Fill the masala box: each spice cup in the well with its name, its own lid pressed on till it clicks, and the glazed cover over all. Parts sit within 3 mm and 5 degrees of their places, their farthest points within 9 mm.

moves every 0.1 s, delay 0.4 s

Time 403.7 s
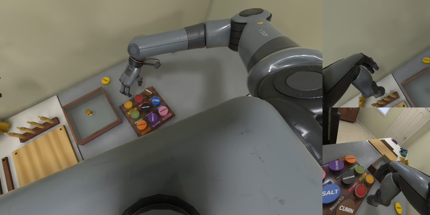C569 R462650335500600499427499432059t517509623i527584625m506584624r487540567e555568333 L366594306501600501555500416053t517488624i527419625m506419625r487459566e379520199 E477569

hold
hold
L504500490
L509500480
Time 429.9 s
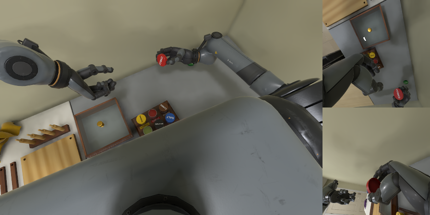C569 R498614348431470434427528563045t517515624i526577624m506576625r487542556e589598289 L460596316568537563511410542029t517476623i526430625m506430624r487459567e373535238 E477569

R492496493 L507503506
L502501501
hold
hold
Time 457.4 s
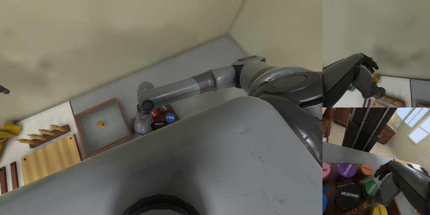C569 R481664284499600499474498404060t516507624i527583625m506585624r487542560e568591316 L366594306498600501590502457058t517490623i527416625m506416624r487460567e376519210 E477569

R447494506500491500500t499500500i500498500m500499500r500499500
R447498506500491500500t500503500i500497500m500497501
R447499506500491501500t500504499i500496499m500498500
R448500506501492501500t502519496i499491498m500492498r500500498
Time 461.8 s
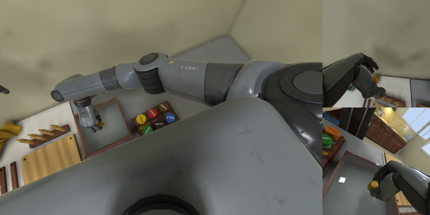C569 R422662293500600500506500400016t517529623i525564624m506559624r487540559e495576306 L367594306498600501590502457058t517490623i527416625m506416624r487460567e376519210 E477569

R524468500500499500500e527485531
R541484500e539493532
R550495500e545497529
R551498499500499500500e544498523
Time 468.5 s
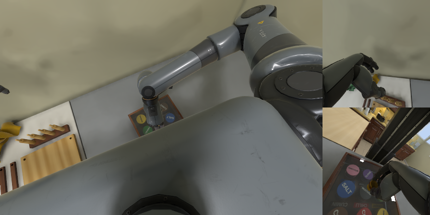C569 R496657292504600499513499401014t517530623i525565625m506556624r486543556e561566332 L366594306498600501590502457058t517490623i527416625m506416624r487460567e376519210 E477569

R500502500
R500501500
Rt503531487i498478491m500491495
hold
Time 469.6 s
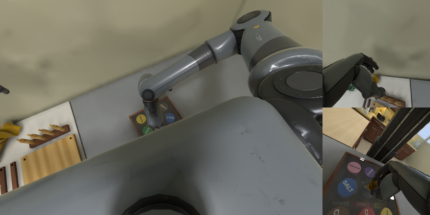C569 R496660292503600499513499401016t517529623i525565625m506557624r486543556e561569332 L366594306498600501590502457058t517490623i527416625m506416624r487460567e376519210 E477569

Rt500492500i501508500m500514500r500499504
Rt500487500i501513500m500522500r500499505
R500499500t500485500i502516500m500525500r500499505
R500497500t500488500i501513500m500516500r500499505
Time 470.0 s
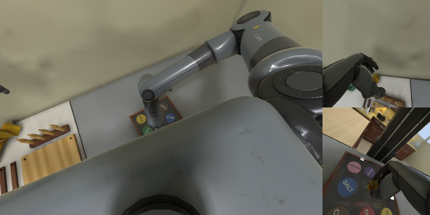C569 R496661292504600499513499401021t517526623i525568625m506559624r486543556e561569332 L366594306498600501590502457058t517490623i527416625m506416624r487460567e376519210 E477569

R500489500i501506500m500506500r500499505
R500479501r500499504
R501468506i500499500
R502462513r500500501
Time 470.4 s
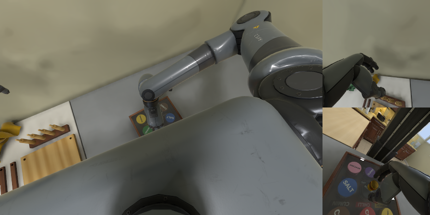C569 R496660292504600499513499401056t517512623i527584625m506584624r487541562e561568332 L366594306498600501590502457058t517490623i527416625m506416624r487460567e376519210 E477569

R504466525
R507474537
R508481545e509481501
R507485547e506484501
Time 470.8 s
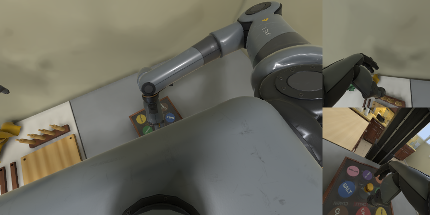C569 R496650294503600499513499401060t517508623i527586625m506585624r487540566e563564333 L366594306498600501590502457058t517490623i527416625m506416624r487460567e376519210 E477569

R506487543e503487501
R506488537
R505491527
R503494518
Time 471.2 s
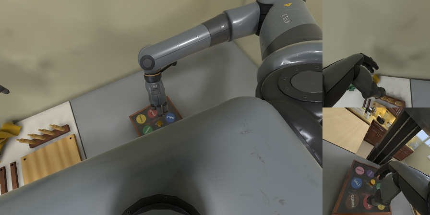C569 R499639313503600499513499401060t517508623i527585625m506585624r487541566e569553333 L366594306498600501590502457058t517490623i527416625m506416624r487460567e376519210 E477569

R502497509
R501499503500500500500
R500500500
hold
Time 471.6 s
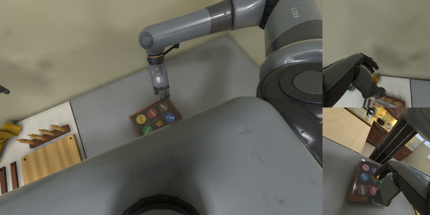C569 R502635325503600499513499401060t517508623i527585625m506585624r487541566e570550334 L366594306498600501590502457058t517490623i527416625m506416624r487460567e376519210 E477569

hold
hold
hold
hold
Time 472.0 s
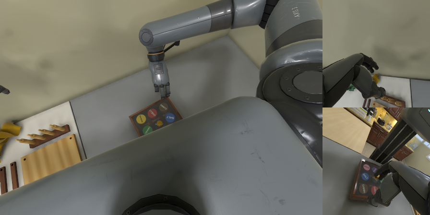C569 R502635326503600499513499401060t517508623i527585625m506585624r487541566e570550334 L366594306498600501590502457058t517490623i527416625m506416624r487460567e376519210 E477569

hold
hold
hold
hold
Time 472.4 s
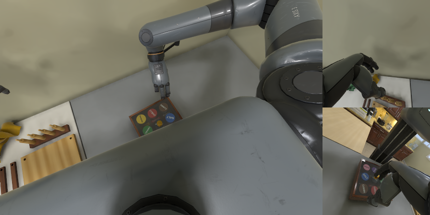C569 R502635326503600499513499401060t517508623i527585625m506585624r487541566e570550334 L366594306498600501590502457058t517490623i527416625m506416624r487460567e376519210 E477569

hold
hold
hold
hold
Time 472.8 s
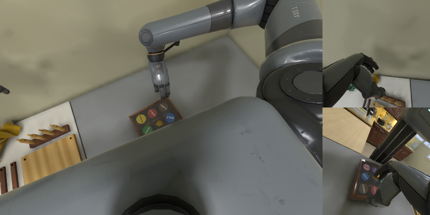C569 R502635326503600499513499401060t517508623i527585625m506585624r487541566e570550334 L366594306498600501590502457058t517490623i527416625m506416624r487460567e376519210 E477569

done
